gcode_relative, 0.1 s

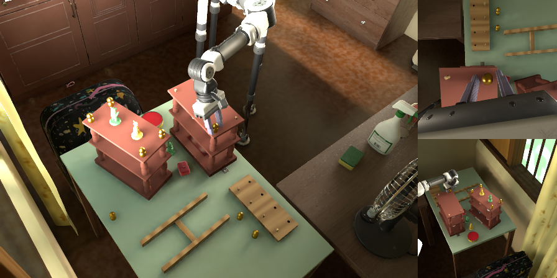R 913 113 274, 15 30 -94, 91 -42 1, 39. Base. Camera 1736 261 1276, -60 -12 -79, -26 96 5

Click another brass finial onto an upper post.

G91 G1 X-1.2 Y-2.1 Z5.6
